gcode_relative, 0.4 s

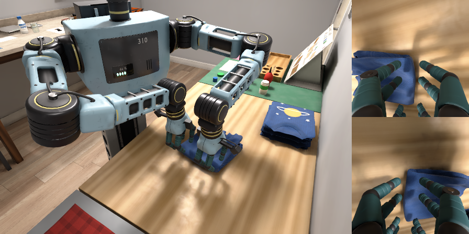R 310 70 61, 2 19 -98, -36 92 17, 34, tips 18 -26 131, 19 25 131, -19 25 131, -19 -25 131. L 429 102 62, -4 17 -98, 23 -96 -18, 34, tips 18 25 131, 19 -25 131, -19 -25 131, -19 25 131. Base. Camera 771 -265 584, -68 45 -58, 55 83 0

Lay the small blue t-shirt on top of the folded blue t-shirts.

T1 G91 G1 X1.2 Y3.7 Z-20.2 A0.4 B0.3 C2.0 S33.6
T2 G91 G1 X-5.0 Y4.0 Z-20.9 A-0.4 B0.3 C-0.5 S34.1
